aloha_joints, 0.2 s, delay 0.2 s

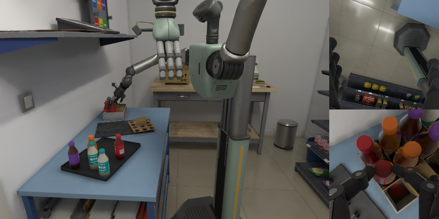R joints 92 71 -114 88 -42 -31 -132, 626 -591 152, 51 -39 -76, -61 -79 0, 24, tips 0 -23 145, 23 78 145, 0 19 147, -23 78 145. L joints 3 146 5 101 -85 57 -165, 385 456 541, 0 0 -100, 0 -100 0, 126, tips 0 76 145, 23 -74 147, 0 -74 147, -23 -74 147. Torso joints 838. Base. Camera 504 1093 636, -16 -93 -32, -98 18 -1
[0.060, 2.553, 0.091, 1.759, -1.475, 0.988, -2.881, 1.00, 0.000, 0.076, 0.145, 0.023, -0.074, 0.147, 0.000, -0.074, 0.147, -0.023, -0.074, 0.147, 1.604, 1.232, -1.987, 1.538, -0.739, -0.541, -2.303, 0.19, 0.000, -0.023, 0.145, 0.023, 0.078, 0.145, 0.000, 0.019, 0.147, -0.023, 0.078, 0.145, 0.838, 0.000, 0.000, 0.000]

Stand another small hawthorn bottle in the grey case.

[0.058, 2.556, 0.091, 1.755, -1.476, 0.991, -2.886, 1.00, 0.000, 0.076, 0.145, 0.023, -0.074, 0.147, 0.000, -0.074, 0.147, -0.023, -0.074, 0.147, 1.716, 1.242, -1.987, 1.602, -0.870, -0.543, -2.255, 0.39, 0.000, -0.035, 0.145, 0.023, 0.097, 0.134, 0.000, 0.032, 0.147, -0.023, 0.093, 0.136, 0.837, 0.000, 0.000, 0.000]
